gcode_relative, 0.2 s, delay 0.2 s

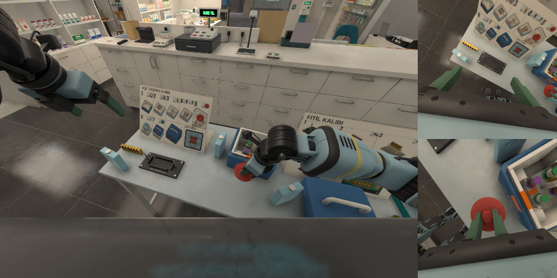R 370 -140 151, 18 23 -95, 78 -63 0, 23. L 405 299 396, 42 0 -91, -1 -100 0, 110. Base. Head 0 47. Camera 93 0 620, 68 0 -73, 0 -100 0

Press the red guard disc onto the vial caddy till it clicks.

T1 G91 G1 X28.0 Y-14.7 Z6.6 A0.1 B-0.2 C-8.5 S12.8
